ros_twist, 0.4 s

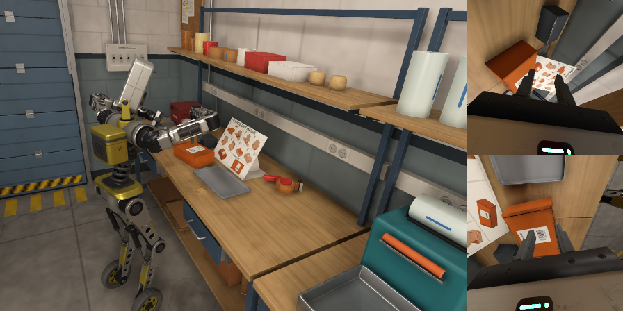R 442 -96 187, 12 14 -98, -99 13 -10, 40. L 511 237 186, 63 -66 -41, 50 -6 86, 40. Base. Camera -782 -1397 890, 71 57 -41, 65 -76 7

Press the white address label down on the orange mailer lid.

right_twist: {linear: {x: -0.073, y: -0.193, z: 0.067}, angular: {x: 0.01, y: -0.15, z: 0.02}}
right_gripper: {position: 0.040}
left_twist: {linear: {x: 0.000, y: 0.000, z: 0.000}, angular: {x: 0.00, y: 0.00, z: 0.00}}
left_gripper: {position: 0.040}
cmd_vel: {linear: {x: 0.000, y: 0.000}, angular: {z: 0.000}}
